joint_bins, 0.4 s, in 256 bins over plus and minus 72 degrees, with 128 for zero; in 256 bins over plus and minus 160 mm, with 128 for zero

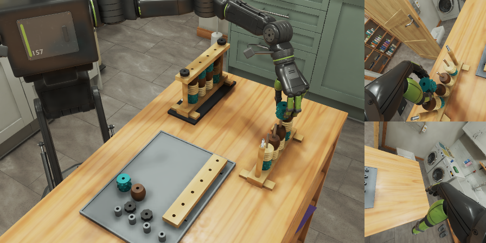R joints 91 33 -55 87 -121 100 -138, 580 -179 341, 0 0 -100, 100 0 0, 96, tips 15 -12 123, 21 106 124, 4 106 125, -13 107 122, -28 104 102. L joints 104 70 -106 55 105 -54 -17, 547 605 183, 0 1 -100, -100 -4 0, 35, tips 15 -19 125, 24 -69 125, 7 -69 126, -10 -43 56, -22 -42 51. Torso joints 454. Base. Camera 1302 27 938, -71 24 -66, 34 94 -2

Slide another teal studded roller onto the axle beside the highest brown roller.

128 128 128 128 128 128 128 255 128 128 128 128 128 128 128 128 128 128 128 128 128 128 128 117 128 129 127 132 137 125 54 128 128 128 128 128 128 128 128 128 128 128 128 128 128 128 128 128 128 128
